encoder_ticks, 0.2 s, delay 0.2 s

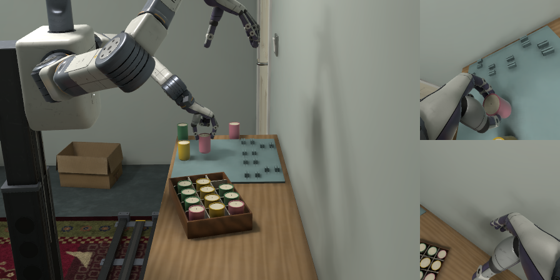R joints 112 52 -67 102 -97 103 -132, 520 -246 549, 0 0 -100, 100 0 0, 96, tips 15 -12 123, 21 106 124, 4 106 125, -13 107 122, -28 104 102. L joints 66 71 -96 124 27 -64 88, 470 312 103, 0 0 -100, -97 -26 0, 40, tips 15 -19 124, 24 -74 126, 6 -73 125, -10 -40 63, -21 -39 56. Torso joints 784. Base. Camera 393 -1598 786, 5 94 -34, 100 -6 -2
3317,2636,1289,3212,943,3217,545,96,15,-12,123,21,106,124,4,106,125,-13,107,122,-28,104,102,2799,2860,952,3458,2350,1321,3048,40,15,-19,124,24,-74,126,6,-73,125,-10,-40,63,-21,-39,56,784,0,0,2048

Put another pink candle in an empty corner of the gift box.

3317,2636,1289,3211,943,3217,544,96,15,-12,123,21,106,124,4,106,125,-13,107,122,-28,104,102,2861,2796,967,3568,2409,1183,3056,24,16,-32,122,23,-65,124,6,-65,123,-10,-40,59,-21,-40,53,784,0,0,2048
